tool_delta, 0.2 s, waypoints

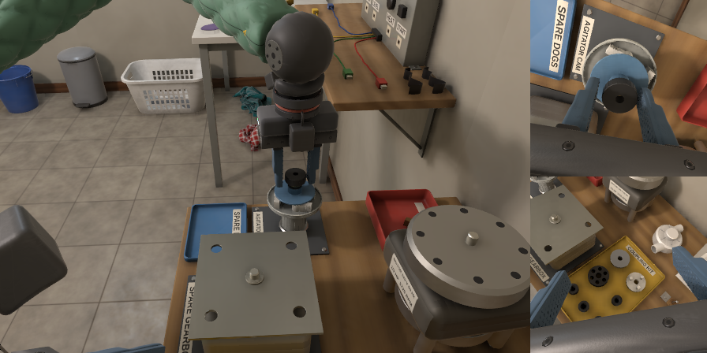R -39 248 108, 57 64 51, 81 -34 -48, 110. L 42 383 497, 0 100 0, 99 0 14, 42. Camera 502, -1 61 79, 100 2 0

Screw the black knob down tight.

R500500500 L500500500500500500460
